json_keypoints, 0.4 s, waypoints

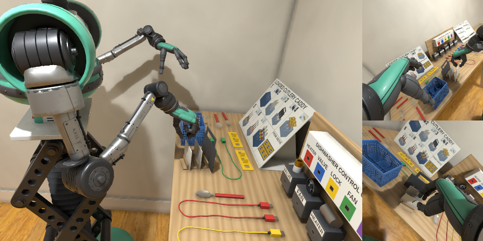R 395 -21 135, 8 4 -100, 100 1 8, 11, tips 16 34 123, 23 60 125, 6 61 124, -10 40 65, -21 39 59. L 399 274 307, 7 -49 -87, -73 57 -38, 96, tips 15 12 123, 21 -106 124, 4 -106 125, -13 -107 122, -28 -104 102. Base. Camera 152 -796 583, 25 87 -43, 97 -24 7
{"right": {"points": [385.9, -26.0, 254.5, 379.4, -21.6, 133.7, 410.7, -21.3, 136.1], "thumb": [15.5, 33.9, 123.2], "index": [23.3, 60.1, 124.6], "middle": [6.2, 60.6, 124.1], "ring": [-9.6, 40.3, 65.4], "little": [-21.0, 38.8, 59.2]}, "left": {"points": [390.8, 332.5, 411.2, 356.9, 306.7, 284.9, 441.7, 240.9, 328.8], "thumb": [15.0, 12.0, 123.1], "index": [21.1, -105.7, 124.2], "middle": [4.0, -106.2, 125.3], "ring": [-12.5, -106.9, 121.5], "little": [-28.1, -104.4, 102.2]}, "base": [0.0, 0.0, 0.000]}

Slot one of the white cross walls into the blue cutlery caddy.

{"right": {"points": [384.4, -17.6, 250.1, 374.3, -17.3, 129.2, 410.8, -18.3, 131.7], "thumb": [15.1, 30.8, 124.6], "index": [23.8, 62.4, 125.6], "middle": [6.1, 62.6, 125.1], "ring": [-9.6, 40.3, 66.4], "little": [-21.0, 38.8, 60.2]}, "left": {"points": [390.7, 331.5, 411.6, 356.8, 305.8, 285.3, 441.6, 239.9, 329.2]}}
